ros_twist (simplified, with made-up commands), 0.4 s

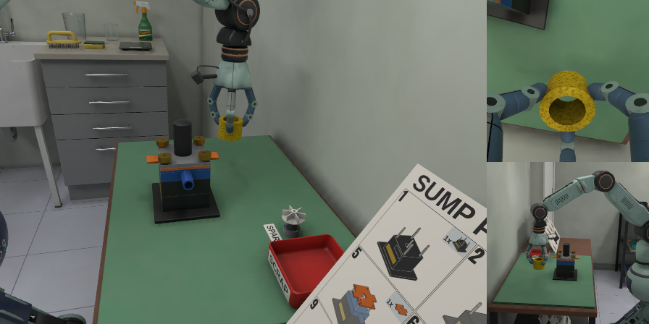R 528 174 139, -1 0 -100, 28 96 0, 50, tips 0 -33 146, 28 16 146, -30 17 146. Base. Camera 331 -611 435, 26 86 -45, 96 -26 6

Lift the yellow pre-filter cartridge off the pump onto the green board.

twist: {linear: {x: 0.117, y: 0.119, z: -0.156}, angular: {x: -0.01, y: 0.00, z: -0.50}}
gripper: {position: 0.035}
thumb: {thumb_x: 0.000, thumb_y: 0.000, thumb_z: 0.000}
index: {index_x: 0.000, index_y: 0.000, index_z: 0.000}
middle: {middle_x: 0.000, middle_y: 0.000, middle_z: 0.000}
cmd_vel: {linear: {x: 0.000, y: 0.000}, angular: {z: 0.000}}
